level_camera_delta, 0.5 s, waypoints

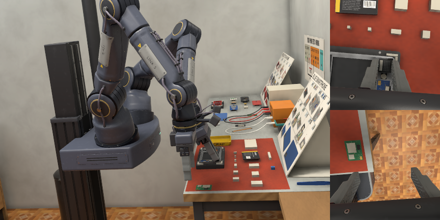R 30 415 1052, 1 100 0, -16 0 -99, 87. L 130 467 1290, 41 91 -7, -16 0 -99, 22. Base. Camera 1286, -2 22 98, 100 10 0

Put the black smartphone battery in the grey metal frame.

L499494500500500500504 B500500500
